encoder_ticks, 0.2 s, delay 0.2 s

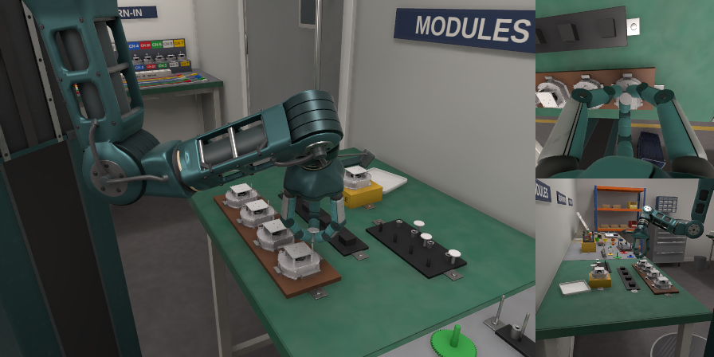R joints -15 -1 114 50 -105 107, 328 173 71, -3 14 -99, 26 -96 -14, 7, tips 0 -13 151, 10 6 151, -10 5 150. Torso joints 749. Base. Camera 503 -364 429, -39 82 -42, 91 42 -2
1877,2036,3340,2621,856,3264,7,0,-13,151,10,6,151,-10,5,150,749,0,0,2048

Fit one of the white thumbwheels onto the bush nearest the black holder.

1966,2006,3310,2737,909,3232,3,0,-12,151,8,5,150,-7,3,149,749,0,0,2048
